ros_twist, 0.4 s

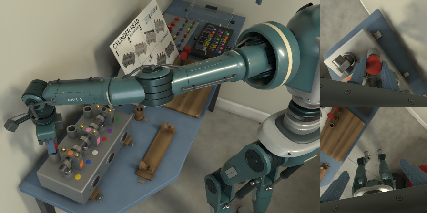R 341 -91 414, 0 1 -100, 0 -100 -1, 110. L 222 785 159, 1 1 -100, 98 -18 1, 30. Base. Camera -416 815 942, 59 -37 -72, -47 -88 7

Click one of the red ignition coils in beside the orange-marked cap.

right_twist: {linear: {x: 0.000, y: 0.000, z: 0.000}, angular: {x: 0.00, y: 0.00, z: 0.00}}
right_gripper: {position: 0.110}
left_twist: {linear: {x: 0.000, y: 0.000, z: 0.054}, angular: {x: 0.00, y: 0.00, z: 0.00}}
left_gripper: {position: 0.000}
cmd_vel: {linear: {x: 0.000, y: 0.000}, angular: {z: 0.000}}
